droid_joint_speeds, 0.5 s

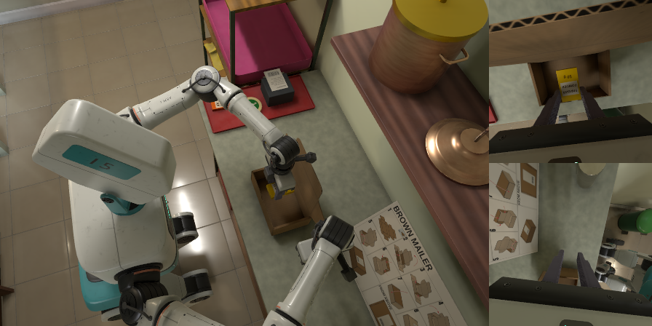R joints 126 40 -115 85 -63 93 -50, 499 -248 196, 0 0 -100, -100 0 0, 34. L joints 107 11 -99 78 -72 88 -114, 485 12 118, -1 0 -100, 1 -100 0, 49. Torso joints 204. Base. Camera 229 -395 1215, 15 43 -89, 96 -29 2

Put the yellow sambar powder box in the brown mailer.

[0.00, 0.00, 0.00, 0.00, 0.00, 0.00, 0.00, 0.74, -0.25, -0.26, -0.18, -0.20, -0.14, -0.27, 0.03, 0.64, -0.002, 0.000, 0.000, 0.000]
